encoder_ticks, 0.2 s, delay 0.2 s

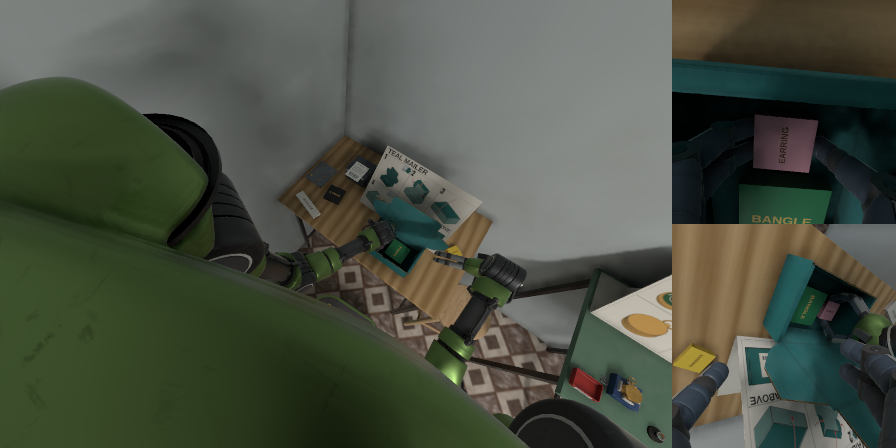R joints 6 -7 112 -5 -82 -108, 482 -196 192, 19 53 -83, -37 82 44, 96, tips 0 -58 145, 12 56 147, -12 56 147. L joints -26 2 75 -19 -40 -150, 492 49 20, 0 0 -100, 99 -12 0, 44, tips 0 31 145, 12 -31 147, -12 -31 147. Torso joints 791. Base. Camera 84 32 974, 35 22 -91, 53 -85 0
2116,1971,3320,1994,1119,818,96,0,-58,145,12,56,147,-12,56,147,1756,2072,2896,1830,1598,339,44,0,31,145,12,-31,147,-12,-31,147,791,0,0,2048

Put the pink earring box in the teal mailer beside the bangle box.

2116,1971,3320,1994,1119,818,97,0,-58,145,12,56,147,-12,56,147,1756,2072,2897,1829,1599,340,51,0,35,145,12,-35,147,-12,-35,147,791,0,0,2048
